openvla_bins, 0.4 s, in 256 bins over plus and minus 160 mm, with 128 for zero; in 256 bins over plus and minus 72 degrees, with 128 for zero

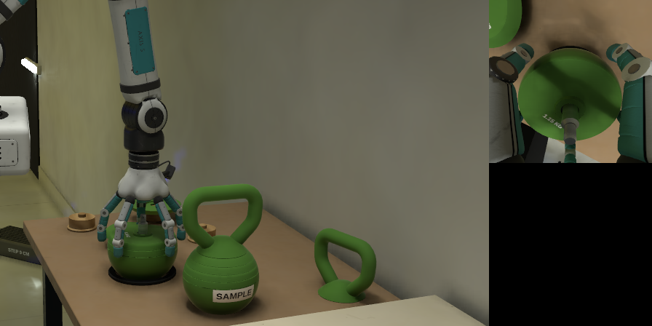R -203 151 1625, -4 97 23, 17 24 -96, 149, tips 0 -83 147, 78 -26 146, 48 66 147, -49 66 147, -79 -26 147. Base. Camera 605, 4 -97 -23

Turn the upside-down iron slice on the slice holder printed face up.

128 114 128 128 128 128 231 128 133 128 125 129 128 126 125 128 130 126 128 131 129 128 128 128 128
